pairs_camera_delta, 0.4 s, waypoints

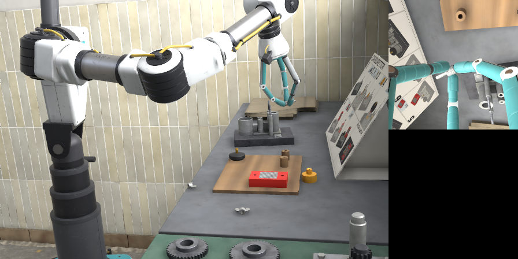R 258 -79 1346, 29 84 46, -64 -18 75, 8, tips 0 -12 199, 7 3 199, -10 5 199. Base. Camera 468, -7 -96 -26

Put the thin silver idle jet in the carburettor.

position x=-11 y=-12 z=+46 rotation rx=-6.8 ry=-38.1 rz=-32.8 grip=-8 thumb thumb_x=+0 thumb_y=+10 thumb_z=-3 index index_x=-11 index_y=-6 index_z=-4 middle middle_x=+13 middle_y=-10 middle_z=-6 | base forward=+0 left=+0 turn_left=+0.0
